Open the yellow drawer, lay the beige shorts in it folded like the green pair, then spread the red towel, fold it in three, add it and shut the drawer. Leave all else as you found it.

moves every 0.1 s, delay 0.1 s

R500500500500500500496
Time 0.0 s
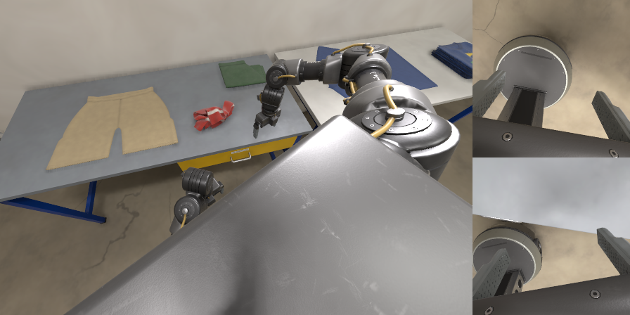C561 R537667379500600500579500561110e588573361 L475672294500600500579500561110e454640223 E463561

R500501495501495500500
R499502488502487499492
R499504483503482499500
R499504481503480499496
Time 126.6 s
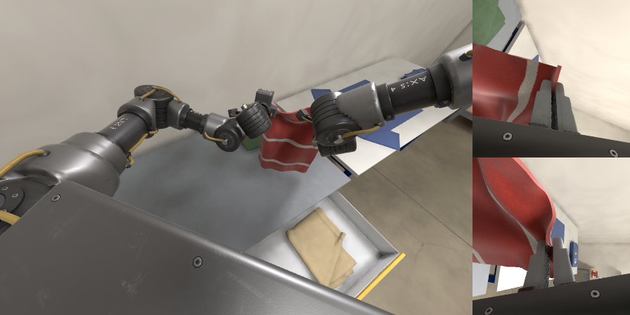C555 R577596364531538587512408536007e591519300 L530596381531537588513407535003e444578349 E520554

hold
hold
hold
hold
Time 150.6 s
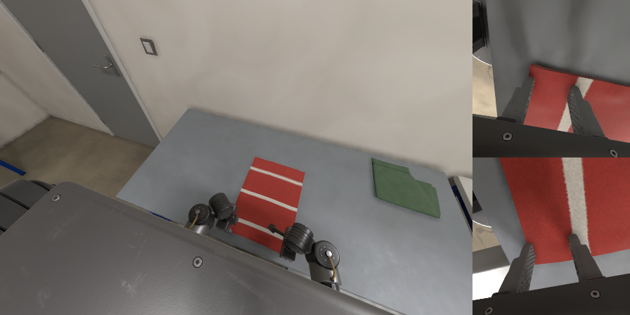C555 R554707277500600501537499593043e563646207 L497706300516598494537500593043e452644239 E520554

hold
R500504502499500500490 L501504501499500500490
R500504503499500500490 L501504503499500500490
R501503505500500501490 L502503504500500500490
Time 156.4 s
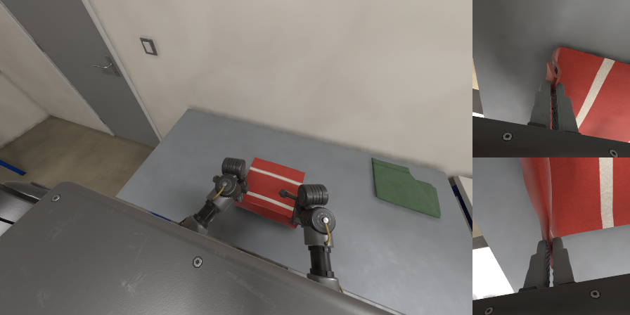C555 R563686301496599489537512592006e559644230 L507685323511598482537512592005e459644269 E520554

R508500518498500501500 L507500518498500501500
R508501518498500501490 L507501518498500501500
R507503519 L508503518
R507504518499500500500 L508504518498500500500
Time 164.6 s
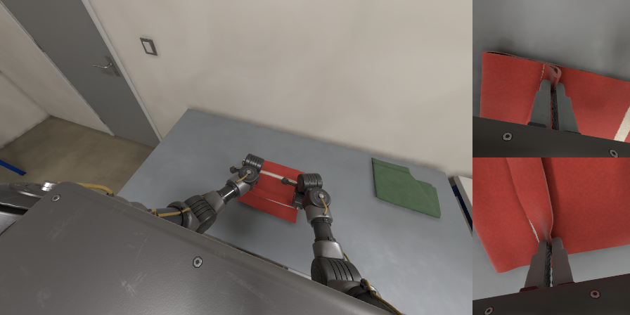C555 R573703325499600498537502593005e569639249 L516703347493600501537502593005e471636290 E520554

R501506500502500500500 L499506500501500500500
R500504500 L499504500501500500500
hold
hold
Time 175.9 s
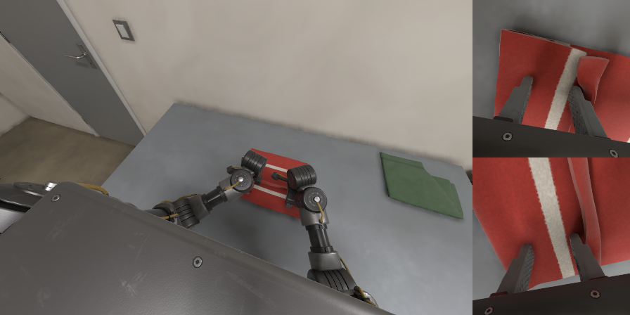C555 R561678320508600501534496594053e566641245 L516678336496600505534497594052e458639289 E520554

R504501508 L502502508500500500500
R504501508500500500514 L502502507500500500514
R503502508 L503501508500500500500
R503502507499500500514 L503502508500500500514
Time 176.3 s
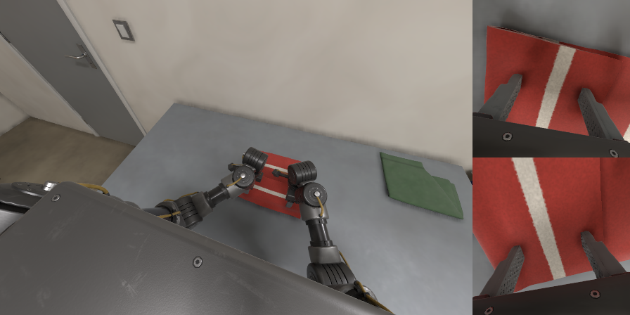C555 R562678323508600500535497594079e566640248 L517678339496600505534497594079e460639291 E520554

R503501507 L503502509
R503501508500500500514 L503502508500500501514
R503501508 L503501509
R503502507 L502502507
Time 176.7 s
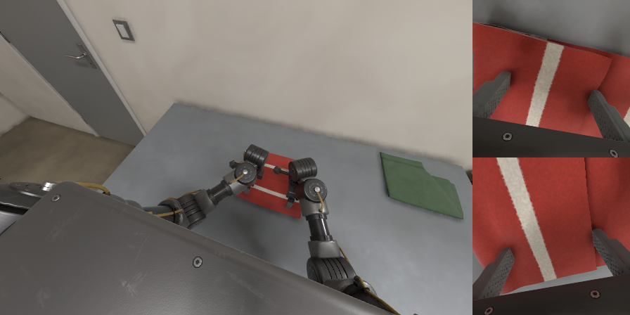C555 R563678326507600500535498594106e566639251 L518678342496600504534498594105e463637292 E520554

R502501505 L501501505
L501501503
hold
hold
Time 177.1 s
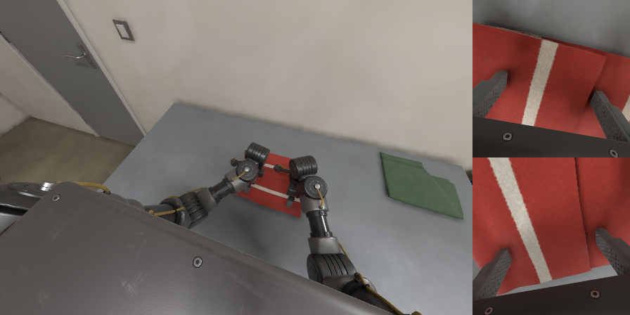C555 R563678328507600499535498594106e566638253 L519678343495600503534499594106e464637293 E520554

hold
R501498500 L500498501
R501494501 L500494502
R501491501 L501491503
R501489502500500500493 L501489503501501499493
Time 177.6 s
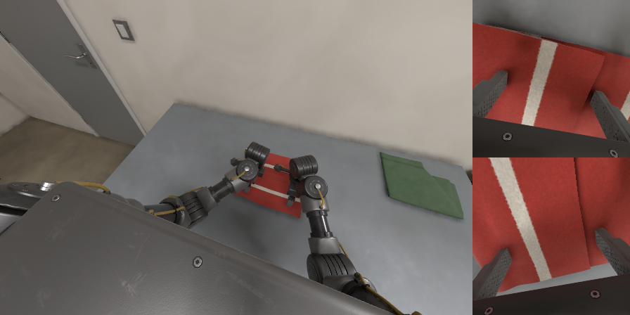C555 R564677328507600499535498594106e566638252 L519677344495600504534498594106e464636294 E520554

R501487505 L502487504
R502486509500500500486 L502486508500500500486
R504484514 L505484514
R506484517500500500493 L506484518500500500493
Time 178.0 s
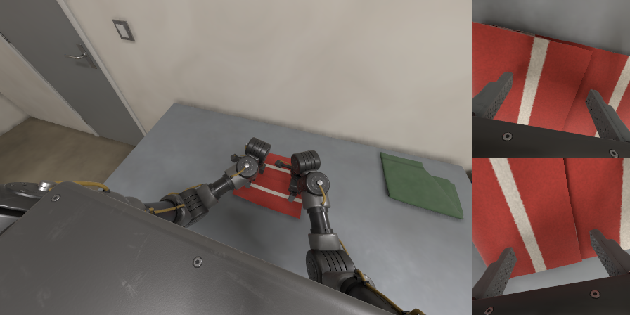C555 R564672330507600500535498594092e566637256 L519672346496600504535497594092e464635296 E520554

R507487519 L507487519
R507490520500500500494 L506490519500500500494
R506495519 L505495519
R506498518500500500494 L505498519500500501495
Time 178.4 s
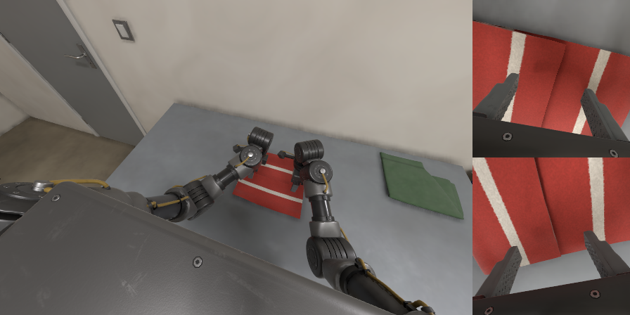C555 R567667337507600499535498594079e566632263 L522667353496600504535497594079e469631302 E520554

R508500517 L505500519
R509500517500500501494 L505500519500500501494
R509500518 L504501520
R510501517500500501495 L503500520500500501494
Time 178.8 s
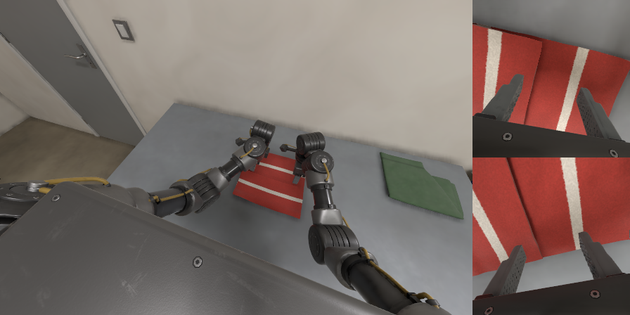C555 R570666345507600499535499594067e568628270 L524666361495600504534498594068e474627306 E520554

R511501517 L502501521
R512502517500499500494 L503502521500500500494
R513502518 L503503522500500500500
R514503518500500500494 L502503523500500501494
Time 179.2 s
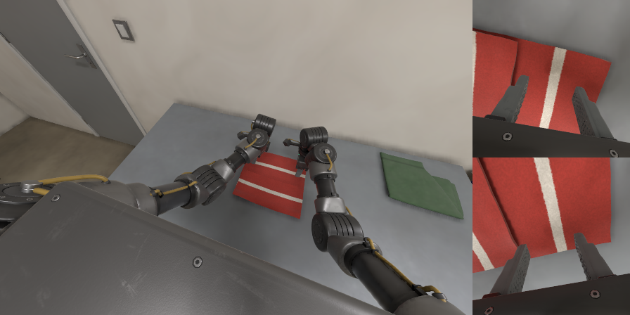C555 R574667352506600499534499594056e570623276 L525667370494600503534499594056e479621310 E520554

R514504518 L502503524
R515505518500500501494 L502505524501500501494
R516506518 L501506524
R515506517 L501506522
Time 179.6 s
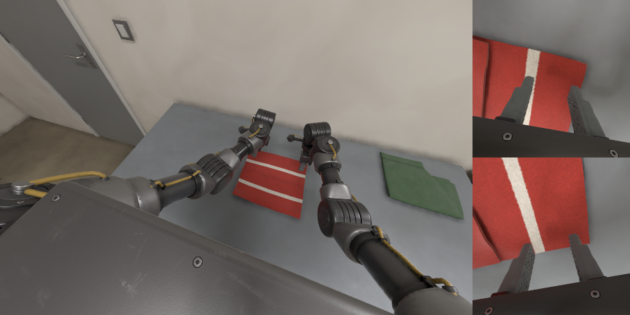C555 R580669360505600498534500594044e574615283 L526669380492600503534500594044e485613316 E520554

R509504511 L501503514500500500500
R503501504
hold
R500499499
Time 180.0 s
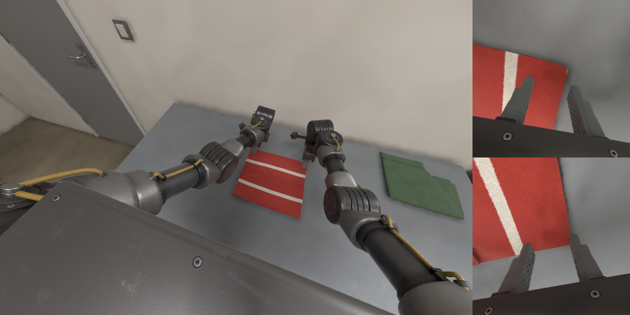C555 R584671365505600498534500594044e576609288 L526671386492600503534500594044e488606320 E520554

hold
hold
R500506500 L500506500
R500510500 L499510498
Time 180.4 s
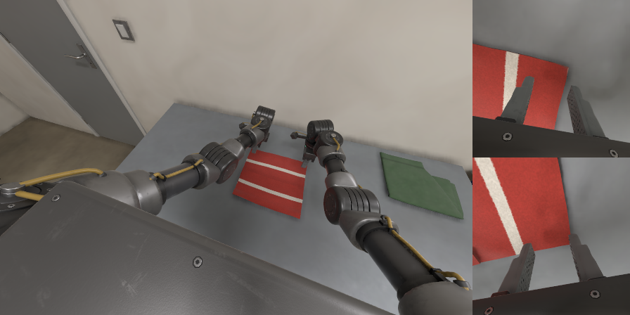C555 R584671365505600498534500594044e576609288 L526670386492600503534500594044e488606320 E520554

R500511501 L499511497
R500510501 L499511498
R500509501 L500510499
R500508500 L500508500
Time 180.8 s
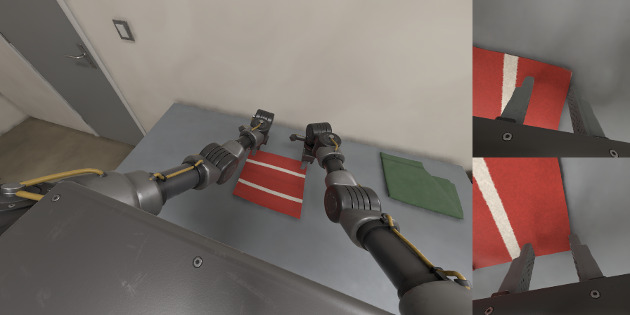C555 R584675365505600498534500594044e577608289 L526675385492600503534500594044e488607320 E520554

R500507501 L500507500
R500507500 L500506499
R500506500 L500506499
R500505499 L500505499
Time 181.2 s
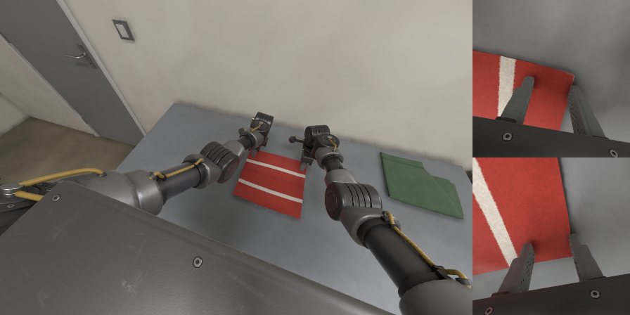C555 R584678365505600498534500594044e577606291 L526678385492600503534500594044e489606320 E520554

R500504500 L500504500
R500504500 L500504500
L500504500
hold
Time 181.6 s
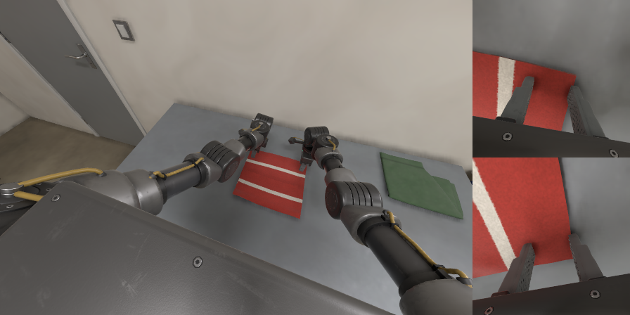C555 R585679366505600499534500594044e577606292 L526679385492600503534500594044e490605321 E520554

hold
R499504498500500500490 L500504498500500500490
R499504497500500500490 L499504497500500500490
R499504496499500500490 L498504496500500500490
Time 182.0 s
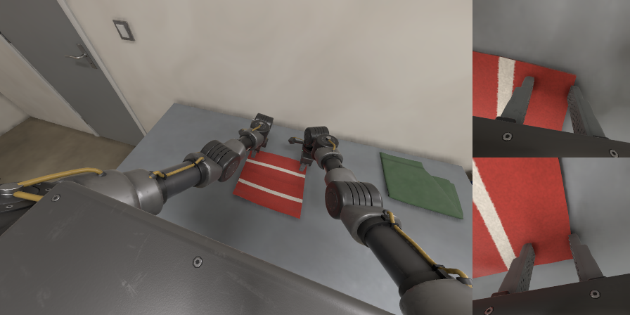C555 R584679365505600499534499594044e577606291 L526679385492600503534500594039e490605321 E520554

R499504495 L498504496500500500490
R499504495500500500490 L498504496500500500490
R499504495500500500490 L498504496500500500490
R499504496500500500490 L497504495499500501490
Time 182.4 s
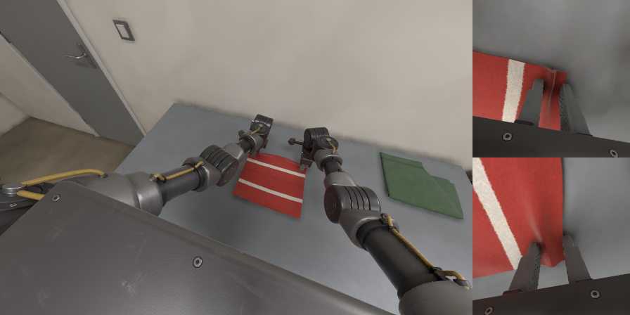C555 R584679364505600499534500594025e577609289 L526679384492600504535499594021e488608319 E520554

R499504495499500500490 L497504496499500501493
R499504495499500500492 L497504496500500500495
R499504495499500500493 L498504496500500500500
L498504497
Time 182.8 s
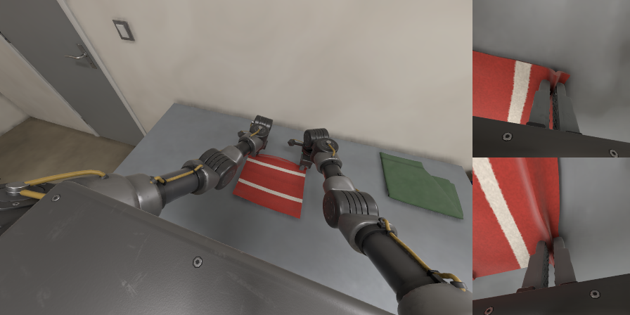C555 R583679362505600498534500594006e576611287 L525679382492600504535499594006e487611317 E520554

hold
hold
L499504499499500501490
hold
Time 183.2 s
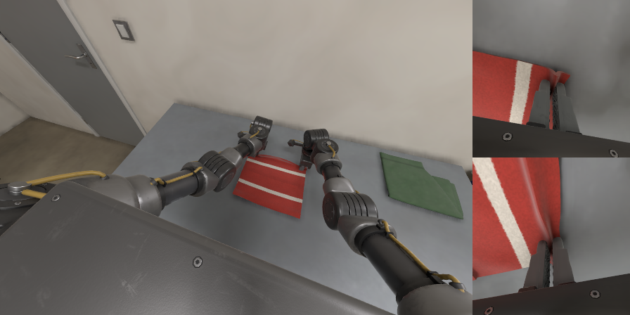C555 R583679362505600499534500594006e576612286 L525679382492600504535499594006e487612317 E520554

R500504498500500500490
hold
hold
R500504499
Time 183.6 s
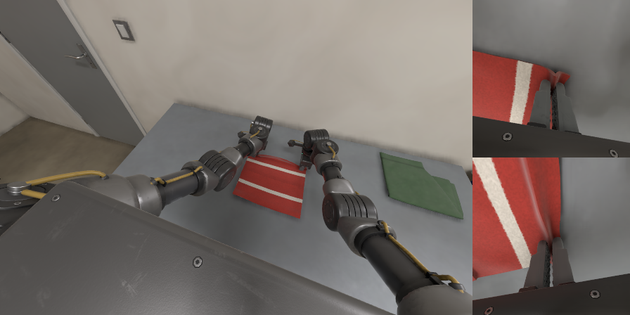C555 R583679362505600499534499594005e576613286 L525679382492600504535500594005e487611317 E520554

hold
hold
R500495499501500500500 L498496499501500499500
R499487497503500499500 L498487498503500498500
R499482496504501499500 L497482496504499498500
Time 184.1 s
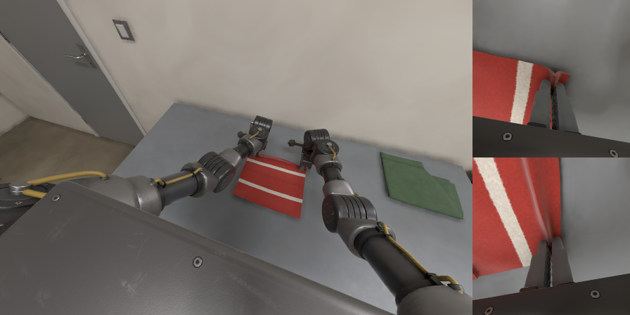C555 R583678361505600500534498594004e576614285 L524678381493600505535498594005e486613316 E520554

R497481494504500499500 L498480494504500498500
R497481492504500499500 L497482492504500498500
R497484490505500499500 L496484491504500498500
R496485489505500498500 L496485489504500498500
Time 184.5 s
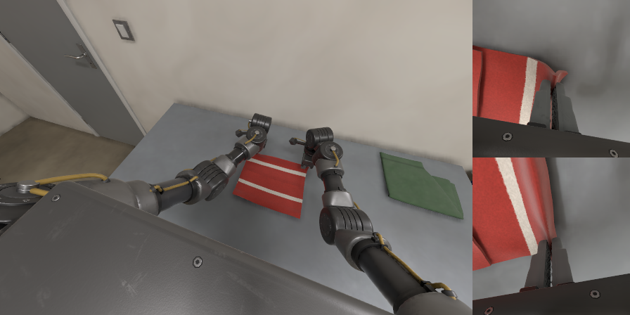C555 R582670359507600507534491594004e575620279 L523670379496599511534491594005e480619312 E520554

R495486487504500498500 L495486487504500497500
R494487486504500499500 L494487485504500497500
R494488484505500499500 L493488484504500498500
R494490482505500499500 L493490483504500498500
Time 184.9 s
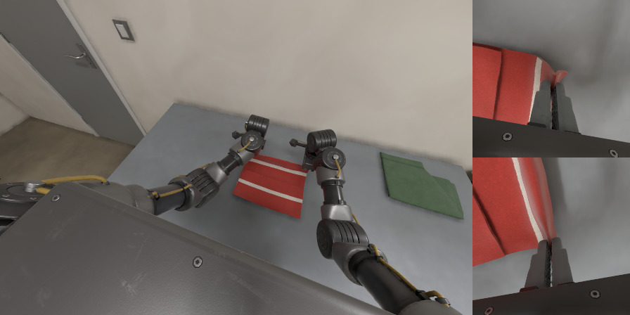C555 R580664353508599513534484593004e573626271 L521664373500599517534484593005e473625309 E520554

R494492482505500499500 L494492482504500498500
R493494481504500499500 L493493481504500497500
R492494481504500498500 L493495480504500498500
R492496481504500498500 L493496480504500498500
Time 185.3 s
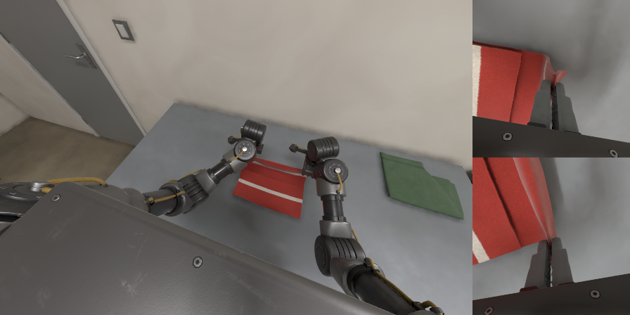C555 R577661345510597520534477591004e572633262 L518661365503597523533477591005e464630306 E520554

R493497482504500499500 L493497481504500498500
R496499488503500500500 L495499488
hold
hold
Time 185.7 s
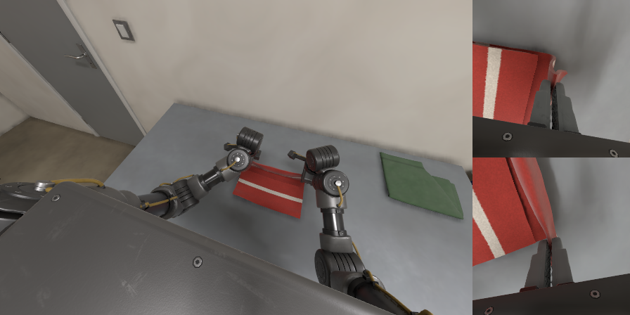C555 R575660339512596525533472590004e572637255 L516660359505596527533472590005e456633303 E520554

hold
L500500500
hold
hold
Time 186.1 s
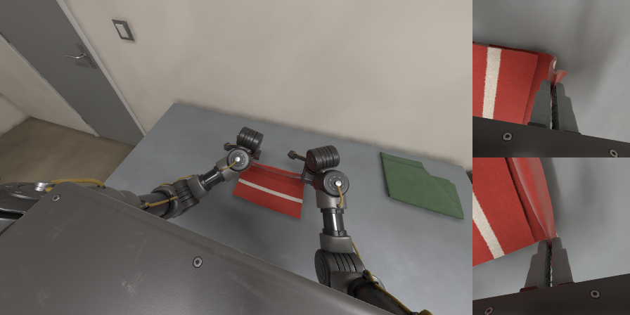C555 R575660339511596525533473590004e571637254 L516660359505596527533473590005e456633303 E520554

hold
R500500500
R499500498501500499500 L499500498501500499500
R496500490502500499500e505505488 L497500491503500498500e490506492
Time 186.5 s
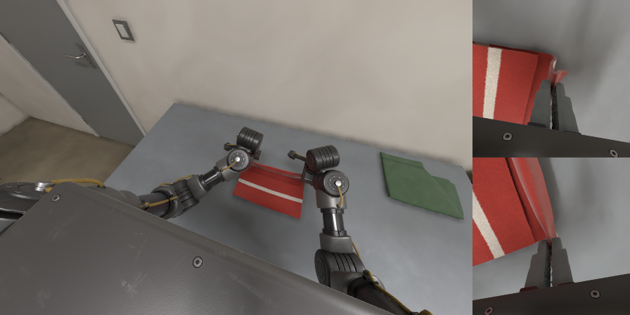C555 R575660339511596525533473590004e571637254 L516660359505596527533473590005e456633303 E520554

R494501483504500499500 L494501483504501498500
R493502479505500499500 L492502479504501498500
R492503479505499499500 L492503479504500498500
R493505480504499499500 L493504481504500497500
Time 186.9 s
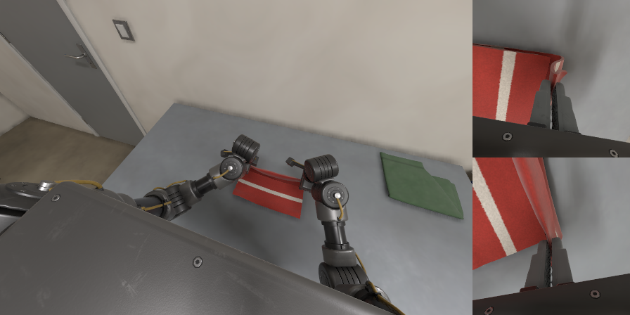C555 R573660333513594530533467588004e574640247 L514660353508594532533467589005e449636300 E520554

R493506482505500499500 L493507482504500497500
R494508483505500498500 L493509482504500497500
R494510483505500499500 L494510483505500498500
R495511485505500499500 L495511485505501498500
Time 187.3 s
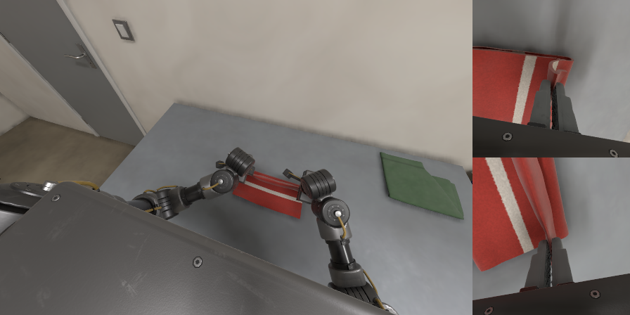C555 R570663325515592537532460586004e578642237 L511663345511592538531461586005e440637297 E520554

R495513486505500499500 L495512486504501498500
R495514489505499499500 L495514488504501497500
R496514491505499499500 L496514490504500497500
R497514492504500499500 L497515492504500497500
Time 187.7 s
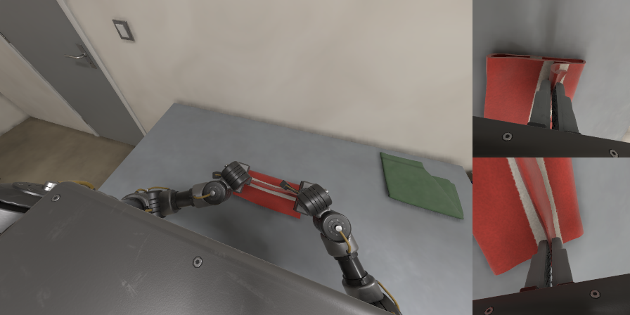C555 R568669320516589543531454583004e589642229 L509669339514589544531454583005e430637297 E520554

R498514494504500499500 L498514494504500498500
R498516496504499499500 L498515496504501498500
R499514498504499499500 L498514498504501498500
R500509499 L499509498
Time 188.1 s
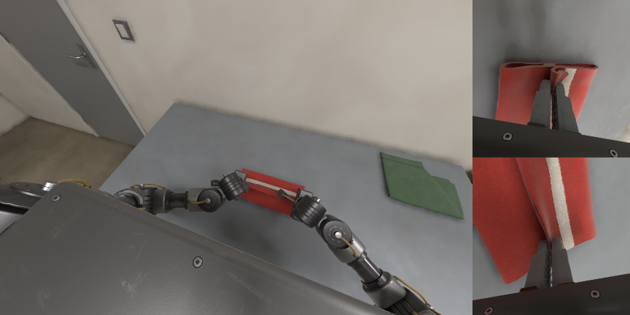C555 R567675317518586549529448580004e604636231 L508675337517586549530448580005e424634300 E520554

R500504499501500500500 L499503500501500499500
hold
hold
hold
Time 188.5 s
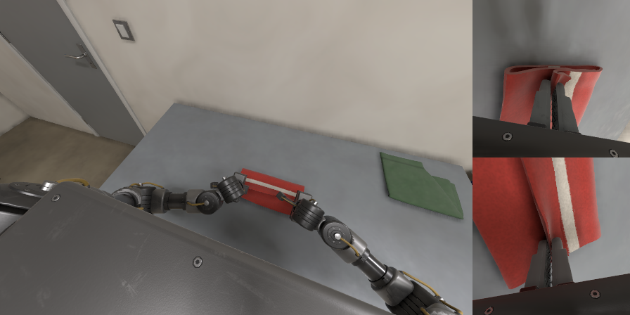C555 R567676317518585550529447579004e610633234 L508676337519585550529447579005e423633300 E520554

R500500499 L500500498
R499499497 L499500496
R499499496 L499500496
R499499497500500500510 L499499497500500500510
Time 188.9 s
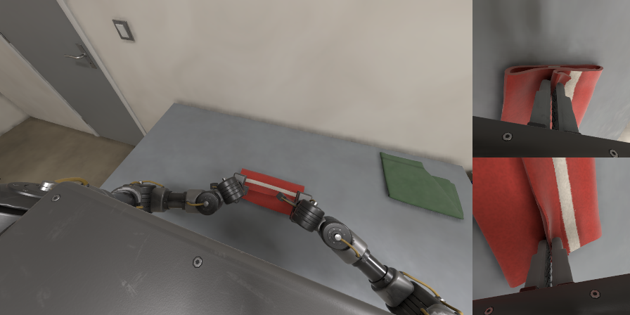C555 R566676316518585550529447580004e610633233 L508676336519585550529447579005e422632302 E520554

R499499499500500500507 L499499499500500500506
R500499500500500500518 L500499500500500500513
R500498500 L500499500
R500498499 L500498500
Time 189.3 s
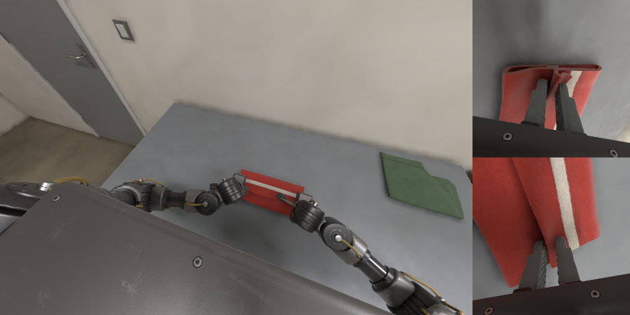C555 R566676316518585550529447579020e611632233 L508676336519585550529447579011e422632303 E520554

R499497499 L500497499499500501500
R499496499499500501500 L500496498
R498495499 L500495497499500500500
R498495497498500501500 L499494497499500500500
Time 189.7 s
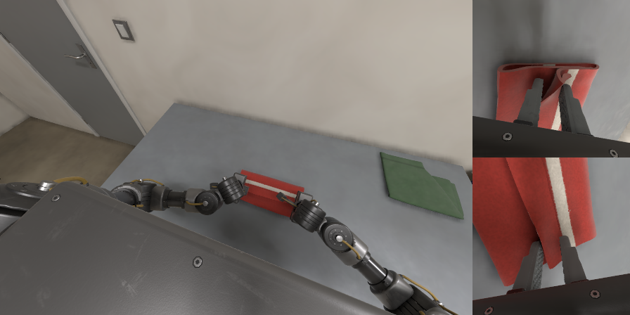C555 R566674315517585549530448580022e609634232 L508674335518585549529448580022e422632303 E520554

R498493497 L499493496
R497493495499500500500 L500493495499500501500
R496491495 L500491494499500501500
R496491496499500500500 L500491494
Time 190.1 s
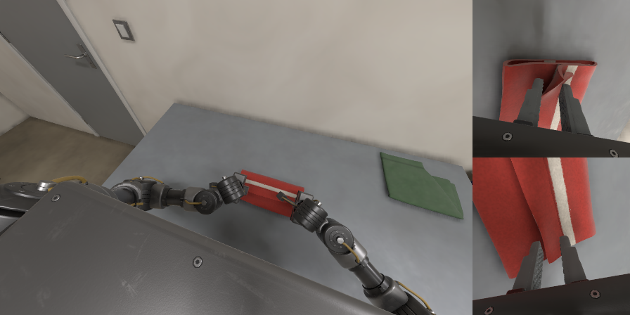C555 R565672314517586548530449581022e604637228 L508671333517586548530449581022e422631305 E520554

R498494497 L499494496499500500500
hold
hold
L501500500
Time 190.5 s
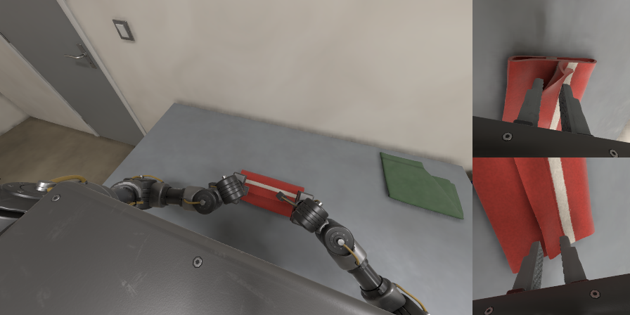C555 R564669313517587547530450581022e602638228 L507669332517586547530450581022e423630306 E520554

hold
R500497500e500498500 L500498500
R500491500e500491500 L499491500e500491499
R499483500e500483500 L500483500e500483499
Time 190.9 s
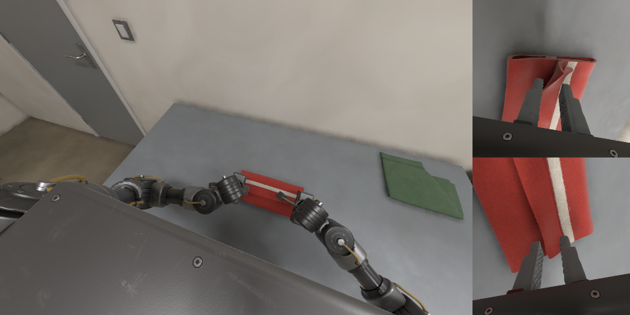C555 R564669313517587547530450581022e602638227 L507669332517586547530450581022e422630306 E520554

R500479500e500478500 L500479500e500479499
R500481500e500480500 L500481500e500481499
R500489500e501488500 L500489500e500488499
hold
